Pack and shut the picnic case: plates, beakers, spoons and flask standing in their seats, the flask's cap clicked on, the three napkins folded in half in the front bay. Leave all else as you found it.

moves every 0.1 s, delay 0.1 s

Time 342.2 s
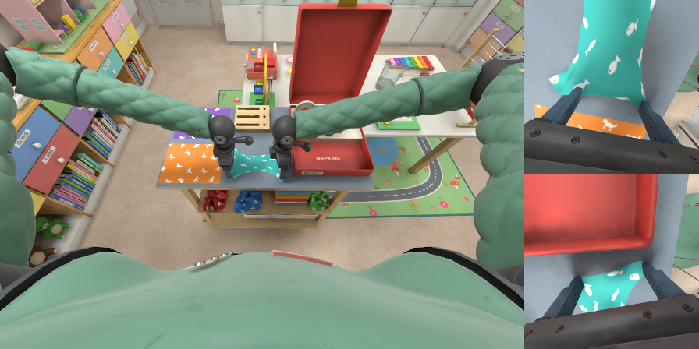C561 R520676355499600500514500401095e637574346 L471676355500600500500500400090e361561343 E500560

R505505500500504499500
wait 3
R504506499 L498505498
L498506498
R505506499 L497506499500501501500
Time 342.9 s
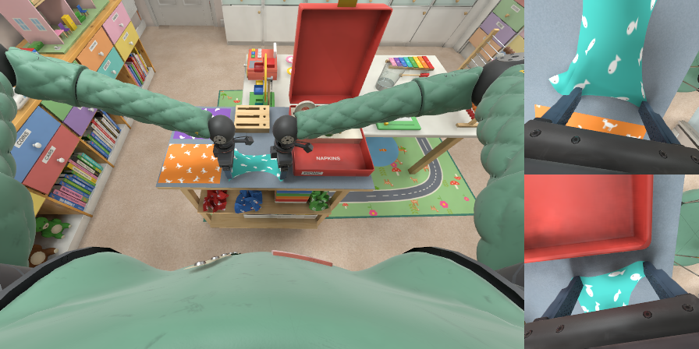C561 R521676355499600500510500400095e638574346 L471676355500600500500500400090e361561343 E500560

R505506499500500499500 L497506499500502501500
R505506499
L497506499
R505506499500500499500 L496506499500502501500
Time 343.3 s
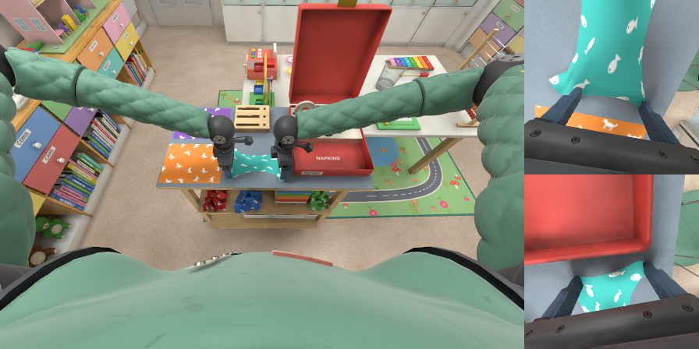C561 R521676355499600500510500401095e638574346 L471676355500600500499500400090e361561343 E500560

R505506499500499499500
R505506499 L496506499
L496506499500501501500
R505506499
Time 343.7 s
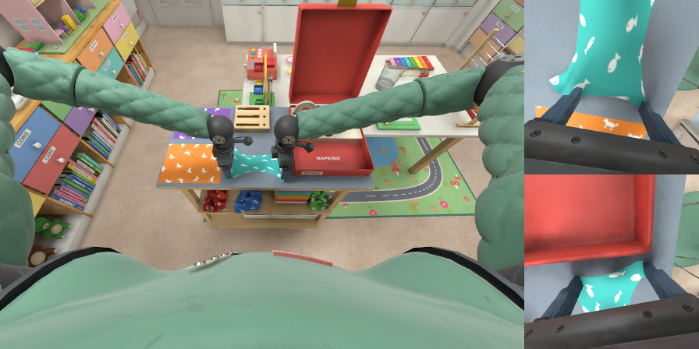C561 R522676355499600500511500401095e639574346 L470676355501600500497500400090e360561343 E500560

R505506499500500499500 L495506499500502501500
R505506499500499499500
hold
R505506499 L496506499500501502500
